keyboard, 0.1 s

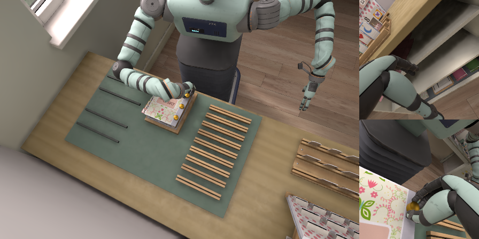R -67 978 516, -1 100 -1, 76 1 65, 14, tips 13 25 105, 18 53 105, 3 51 105. L 480 1112 531, 0 100 1, 26 -1 96, 81, tips 13 10 103, 18 -89 104, 3 -90 105. Base. Camera 1832, -10 92 37, 99 10 0

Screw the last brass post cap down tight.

R> e11 x14
